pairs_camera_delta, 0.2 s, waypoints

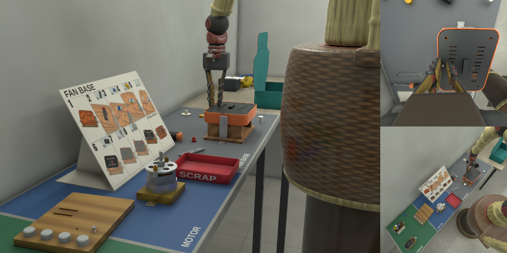R 95 -96 1431, 0 96 27, 95 8 -29, 15. Base. Camera 414, 0 -96 -27

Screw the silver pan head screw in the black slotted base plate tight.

position x=-2 y=+0 z=+0 rotation rx=-0.1 ry=-26.0 rz=-7.3
